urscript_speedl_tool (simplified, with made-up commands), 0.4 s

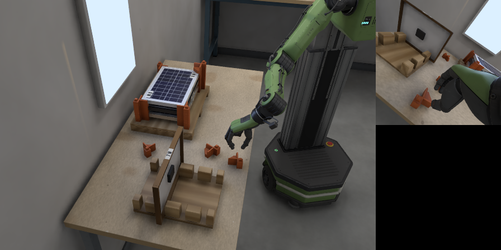R 190 891 946, -4 100 -6, -99 -3 12, 24, tips 15 27 124, 23 66 125, 7 66 125, -10 40 66. Base. Camera 972, 0 64 77, 100 0 0

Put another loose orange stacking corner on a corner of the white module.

speedl(in_tool([-0.004, -0.003, 0.041, 0.02, 0.03, -0.02]), a=5)
rq_move(191)
set_thumb([0.000, 0.000, 0.000])
set_index([0.000, 0.000, 0.000])
set_middle([0.000, 0.000, 0.000])
set_ring([0.000, 0.000, 0.000])
set_base([0.000, 0.000, 0.000])
